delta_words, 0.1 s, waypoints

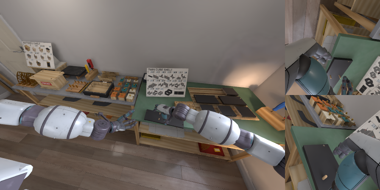R 146 686 437, -4 100 8, -50 -9 86, 119, tips 22 -14 152, 30 129 154, 5 130 155. L -67 610 384, 79 0 62, 0 -100 0, 119, tips 22 13 152, 30 -129 154, 5 -130 154. Base. Camera 754, 0 71 71, 100 0 0

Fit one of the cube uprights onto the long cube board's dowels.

R right 12 up 1 away 2 tipaway 0 close 2t500503501i500498501m500497500 L right 1t499499501i500499500m500500500 B500500500
